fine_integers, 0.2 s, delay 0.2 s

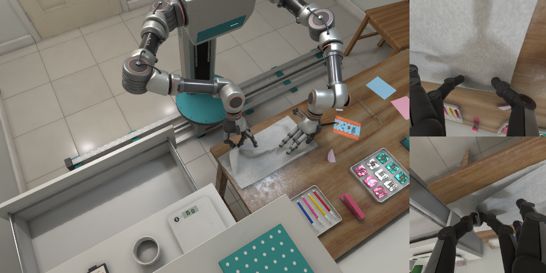R 644 -230 815, 36 -6 -93, 28 96 5, 0, tips 0 -8 146, 23 77 145, 0 7 148, -23 77 145. L 759 40 775, 24 -19 -95, 4 98 -19, 51, tips 0 35 145, 23 -103 129, 0 -33 147, -23 -102 129. Base. Camera 1056 -612 1857, -43 24 -87, 48 88 1
64430,-22999,81464,4023,27360,-87,0,0,-787,14554,2303,7717,14500,0,730,14808,-2303,7719,14499,75944,4042,77490,228,28834,-2779,5056,0,3506,14468,2303,-10254,12905,0,-3319,14661,-2303,-10241,12906,0,0,0

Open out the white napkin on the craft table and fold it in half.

64548,-22956,81498,3931,26896,-211,24,0,2826,11817,2303,7776,14505,0,-4477,9937,-2303,7778,14504,75965,4058,77198,204,28850,-2860,5288,0,3759,14510,2303,-10284,12878,0,-3337,14620,-2303,-10271,12879,-1,7,2
